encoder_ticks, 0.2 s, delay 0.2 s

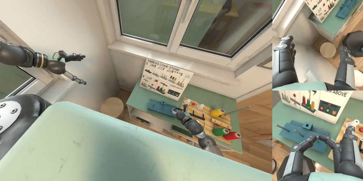R joints -24 33 -13 117 -16 -33 118, 452 -201 128, 68 29 -68, 41 -91 2, 3, tips 0 -11 145, 23 85 143, 0 10 146, -23 81 144. L joints 84 126 -75 138 -53 22 138, 353 422 463, 56 -36 -75, -80 -49 -36, 126, tips 0 76 145, 23 -74 147, 0 -74 147, -23 -74 147. Torso joints 846. Base. Camera 115 23 837, 48 16 -86, 32 -95 0
1774,2426,1906,3378,1868,1670,3387,3,0,-11,145,23,85,143,0,10,146,-23,81,144,3008,3484,1198,3613,1442,2296,3615,126,0,76,145,23,-74,147,0,-74,147,-23,-74,147,846,0,0,2048

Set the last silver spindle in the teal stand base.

1773,2421,1902,3367,1878,1682,3374,0,0,-5,142,23,90,139,0,1,142,-23,81,144,3008,3484,1198,3613,1442,2296,3615,126,0,76,145,23,-74,147,0,-74,147,-23,-74,147,846,0,0,2048
